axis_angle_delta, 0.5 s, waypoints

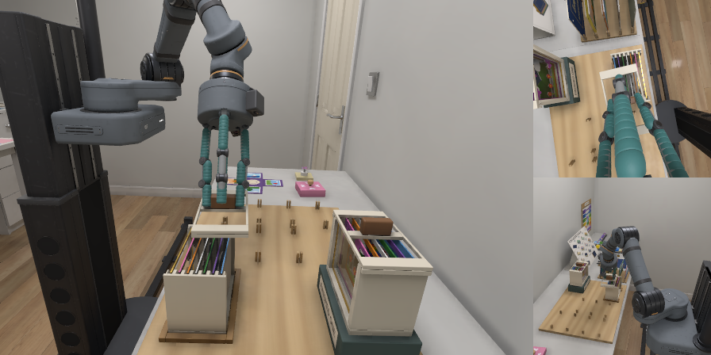R 415 -378 200, 2 -51 -86, -84 -48 26, 51. Base. Camera 472 -834 398, 3 94 -33, 100 -2 4

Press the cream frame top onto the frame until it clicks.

position: -2.5 -1.8 -1.0; rotation: -0.34 -0.16 -0.93 4.0; gripper: 4.1
base: 0.0 0.0 0.0
